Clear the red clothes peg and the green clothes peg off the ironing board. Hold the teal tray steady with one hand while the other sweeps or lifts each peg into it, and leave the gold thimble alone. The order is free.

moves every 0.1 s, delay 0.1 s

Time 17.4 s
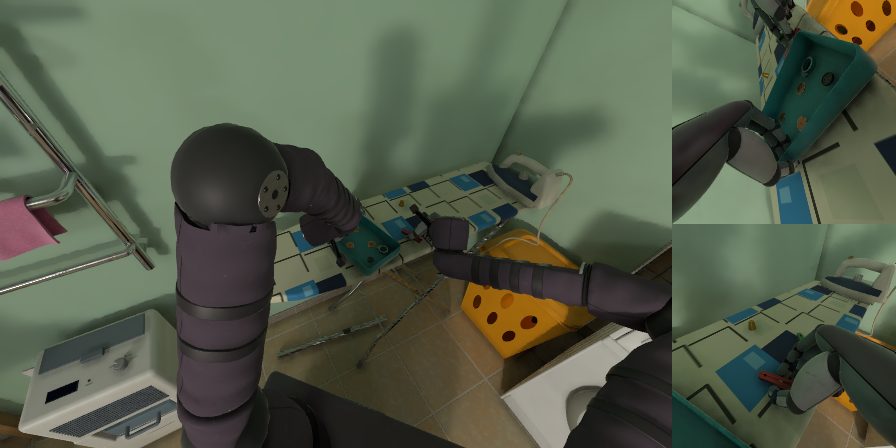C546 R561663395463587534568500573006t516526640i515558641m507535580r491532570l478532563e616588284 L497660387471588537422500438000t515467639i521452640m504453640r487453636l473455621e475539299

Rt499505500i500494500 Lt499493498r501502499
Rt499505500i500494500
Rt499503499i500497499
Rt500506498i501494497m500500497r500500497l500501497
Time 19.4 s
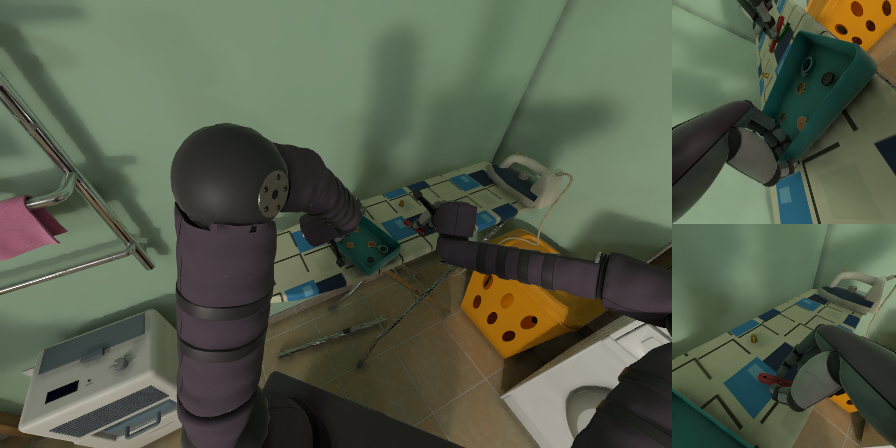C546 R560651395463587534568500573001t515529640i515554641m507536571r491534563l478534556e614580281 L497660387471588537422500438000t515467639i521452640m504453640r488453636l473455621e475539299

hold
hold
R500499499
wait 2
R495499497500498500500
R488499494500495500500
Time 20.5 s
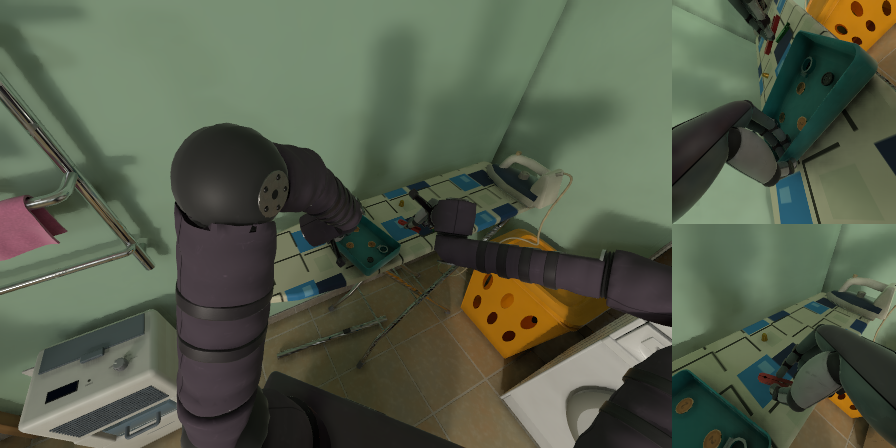C546 R554649392460587530560500580001t515529640i515554641m506536571r491534563l478534556e613577279 L497660387471588537422500438000t515467639i521452640m504453640r488453636l473455621e475539299

R445499476500476500500
R445500475500475500500
R448502476500476500500
R451506478500479500500
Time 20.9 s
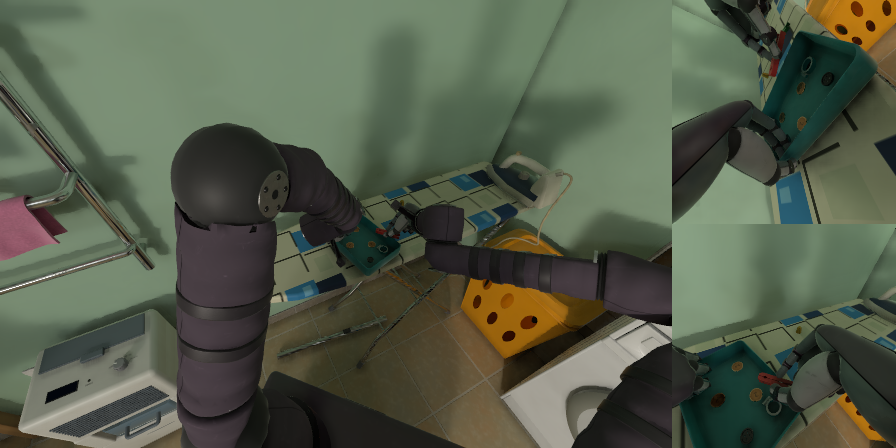C546 R536649384454587518537500593001t515529640i515554641m506536571r491534563l478534556e612576281 L497660387471588537422500438000t515467640i521452640m504453640r487453636l473455621e475539299

R462515483500484500500
R474524488500489500500
R486529493500494500500
R493527497
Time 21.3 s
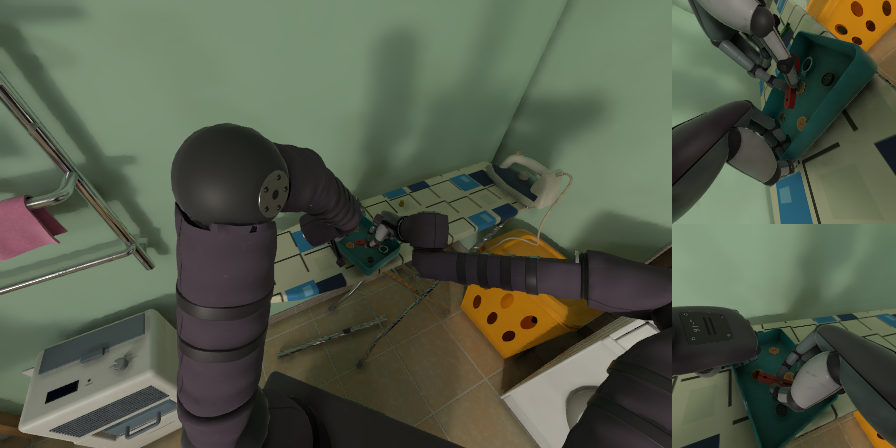C546 R522653377452587508517500599001t515529640i515554641m506536571r491534563l478534556e611579285 L497660387471588537422500438000t515467640i521452640m504453640r487453636l473455621e475539299

R498520499
R500513499t501504499i501495498m500500501
Rt500501500i500498500m500500501
R500502499t500499500i500501500m500500499
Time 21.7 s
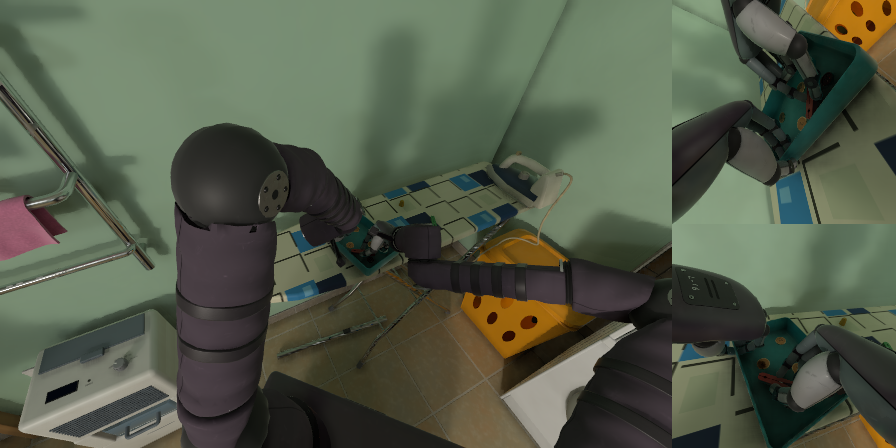C546 R520661377452587507514500599001t515529640i515554641m506536571r491534563l478534556e612586288 L497660387471588537422500438000t515467640i521452640m504453640r487453636l473455621e475539299

Rt500497500i500503500m500500499
Rt500495500i500505500
Rt500494499i500507499m500500503r500499503l500499503
Rt500496499i500504499r500498505l500498504
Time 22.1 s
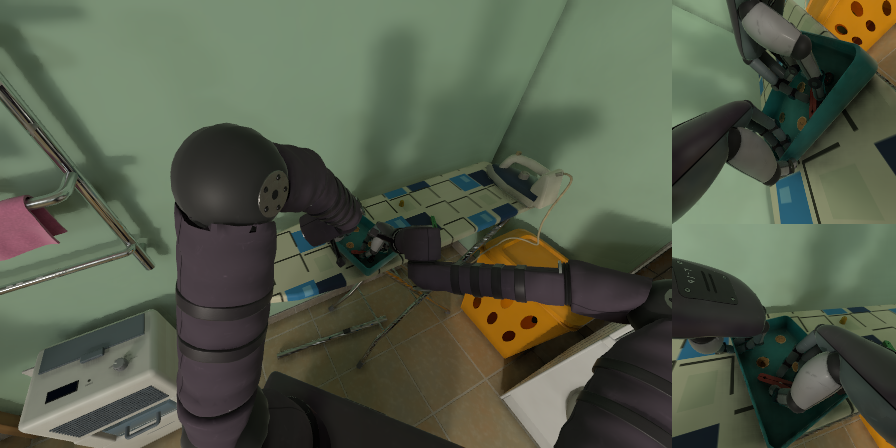C546 R520662377452587507515500599005t515526640i515557641m507536571r491534563l478534556e612587288 L497660387471588537422500438000t515467640i521452640m504453640r487453636l473455621e475539299

Rt500499500m500499507r500498506l500498505
Rm500499506
Rr500500502l500500502
Rm500500502r500500501
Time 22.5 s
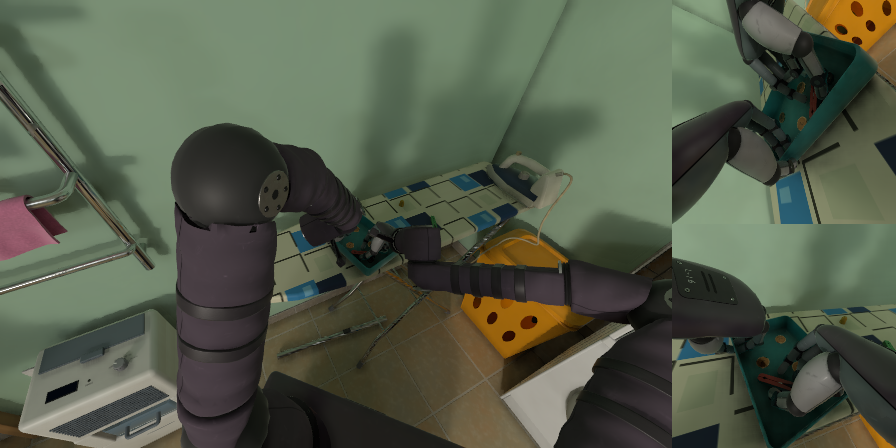C546 R520662377452587507515500599010t515523640i515561640m507535577r491532569l478532561e612587288 L497660387471588537422500438000t515467640i521452640m504453640r487453636l473455621e475539299

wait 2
R500497499
R500493499
R500484500
R501477500500501500500t500497499i500503500 Lt501493498m500504498r500500501
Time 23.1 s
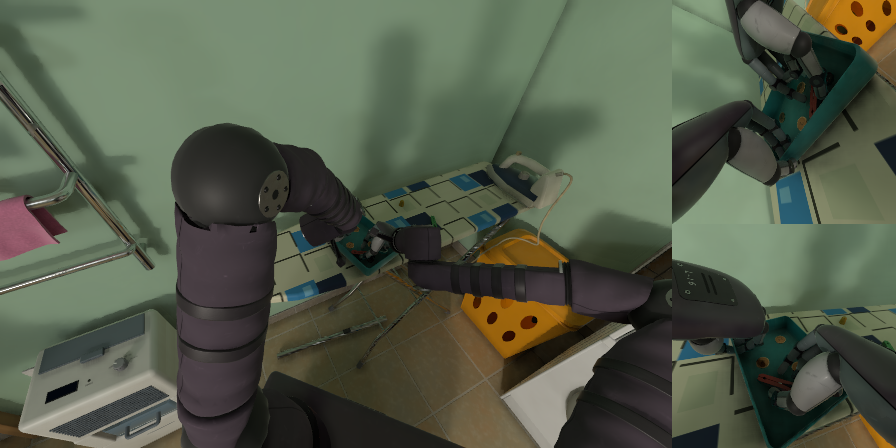C546 R520660377451587507515500599010t515523640i515561640m507535579r491532570l478532562e612586287 L497660387471588537422500438000t515467640i521452640m504453640r487453636l473455621e475539299

R506472502500504500500
R511472503501508500500t500497500
R518477507501513501500 Li500501500r500502499
R523484509501517501500
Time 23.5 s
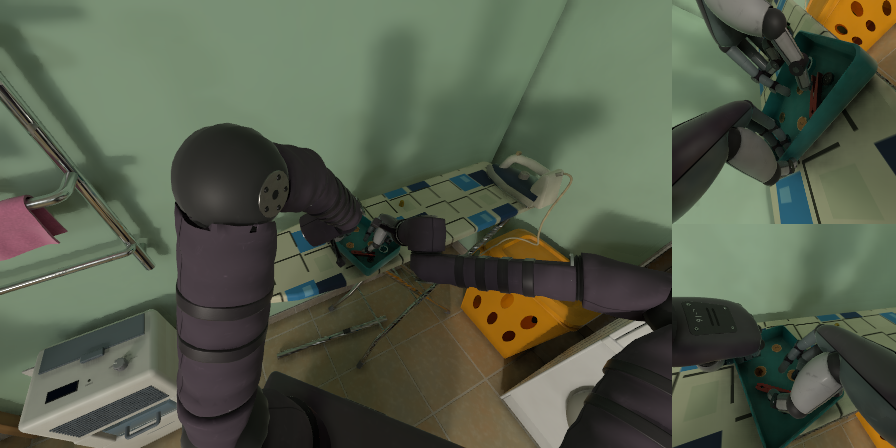C546 R522653377452587509518500598014t515520639i515564640m507535579r491532570l478532562e611580285 L497660387471588537422500438000t515467640i521452640m504453640r487452637l473455621e475539299

R528491511501521501500
R531496512501523501500
R532499513502524501500
R532500514502524501500
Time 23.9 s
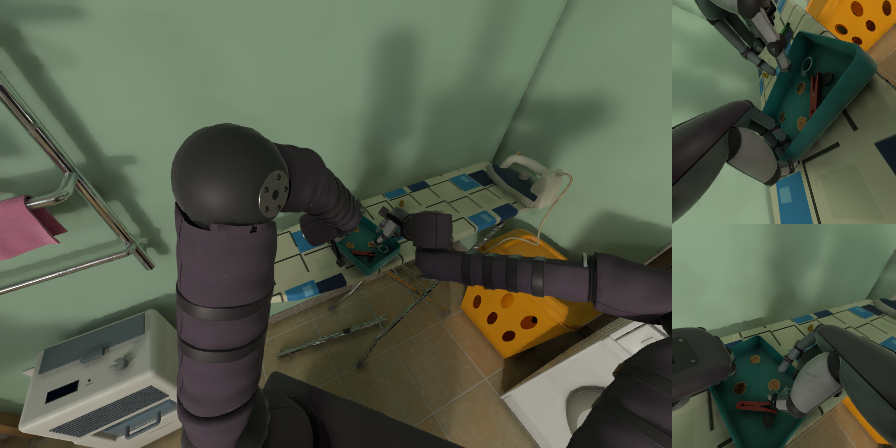C546 R531649382454586521540499592015t515519640i515564640m507535579r491532570l478532562e612578282 L497660387471588537422500438000t515467640i521452640m504453640r487453637l473455621e475539299

R532501514502525501500
R532501514501525501500
R531501513501525501500
R531500513501525501500
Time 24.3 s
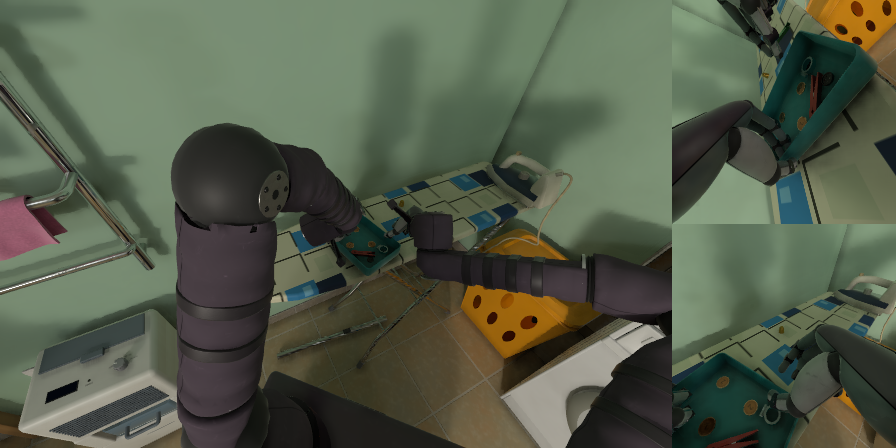C546 R542649387461585535564498577015t515519640i515564640m507535579r491532570l478532562e612580283 L497660387471588537422500438000t515467640i521452640m504453640r487453637l473455621e475539299

R531500513502525500500
R531500514502525500500
R531501514501524500500
R531500514501524501500
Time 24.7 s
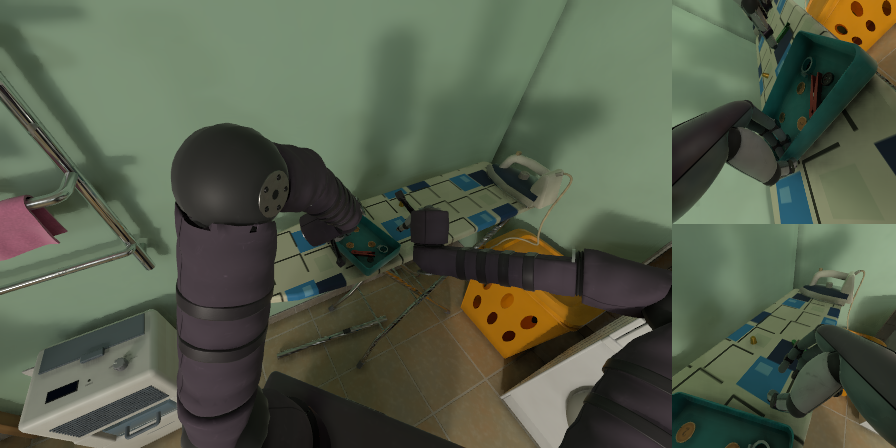C546 R554650392471584546584498555015t515519640i515564640m507535579r491532570l478532562e610580286 L497660387471588537422500438000t515467640i521452640m504453640r487453637l473455621e475539299

R531500514501525501500
R531501514502525501500
R530500515502525501500
R530500514501524501500
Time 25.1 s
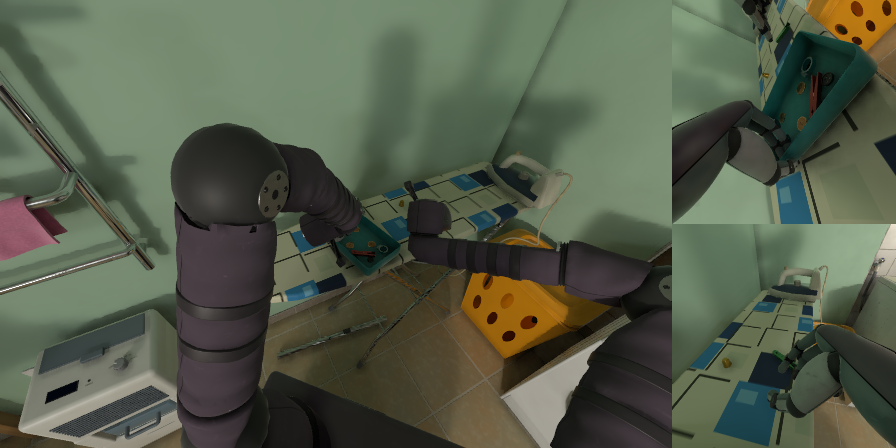C546 R565650398484583554596499529015t515520640i515564640m507535579r491532570l478532562e607582290 L497660387471588537422500438000t515467640i521452640m504453640r487453637l473455621e475539299

R526500513501521501500
R522500511501518500500
R515500508501513500500
R511500504500509500500
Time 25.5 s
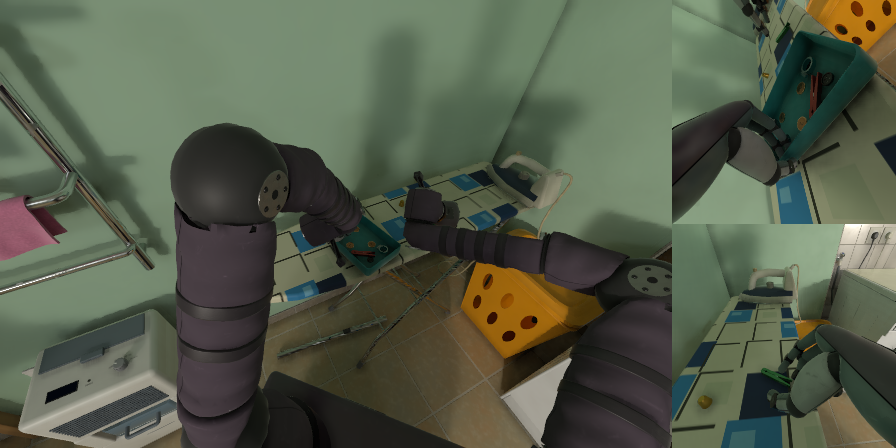C546 R575650403497582557600500504015t515519640i515564640m507535579r491532570l478532562e603584295 L497660387471588537422500438000t515467640i521452640m504453640r487453637l473455621e475539299

hold
hold
hold
R500499500
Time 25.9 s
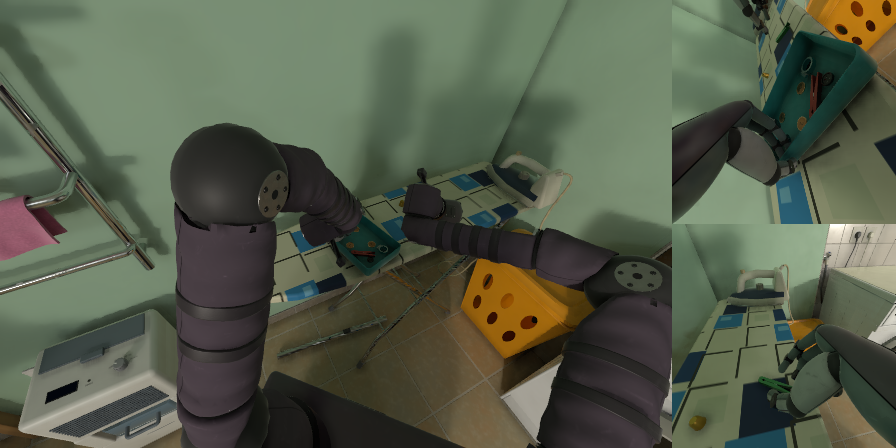C546 R578650404502582557600500496015t515519640i515564640m507535579r491532570l478532562e601585297 L497660387471588537422500438000t515467640i521452640m504453640r487453637l473455621e475539299

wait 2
R501502501
R502505502501501500500
R505511505
R506516508e500516508
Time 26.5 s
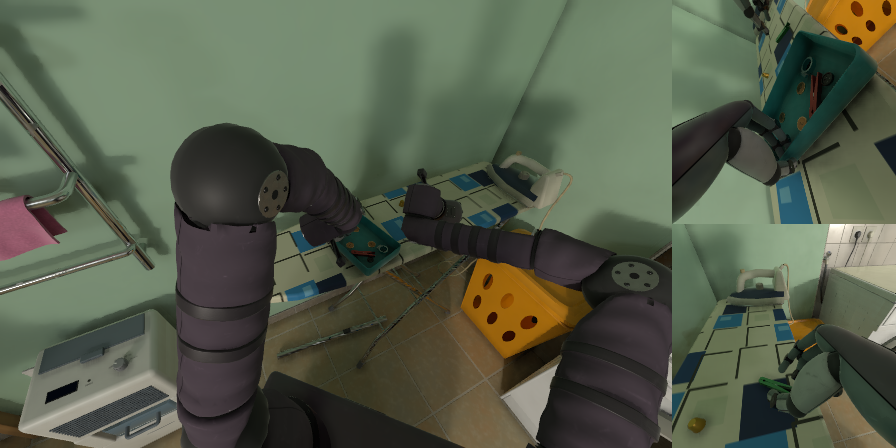C546 R579651405502582557600500496015t515519640i515564640m507535579r491532570l478532562e601586297 L497660387471588537422500438000t515467640i521452640m504453640r487453637l473455621e475539299

R508521509500501499500
R508524509500502499500
R506523506
R503518504
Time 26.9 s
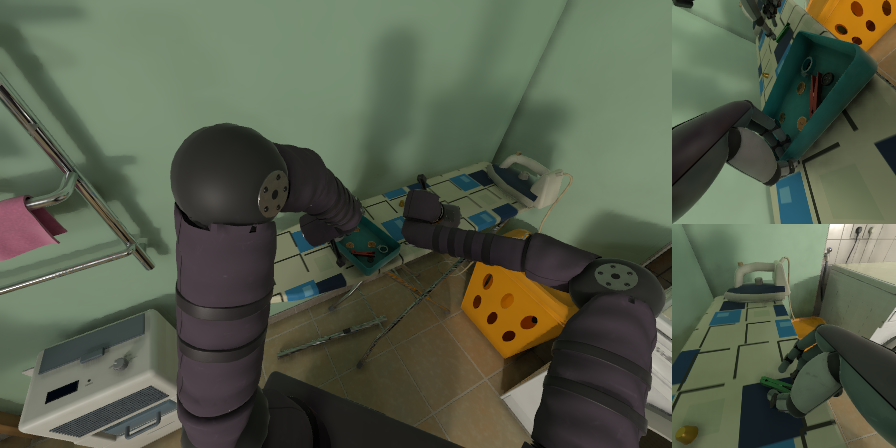C546 R581659408504582557600500494015t515519640i515564640m507535579r491532570l478532562e601591300 L497660387471588537422500438000t515467640i521452640m504453640r487453637l473455621e475539299

R502513501
R500508500
hold
hold
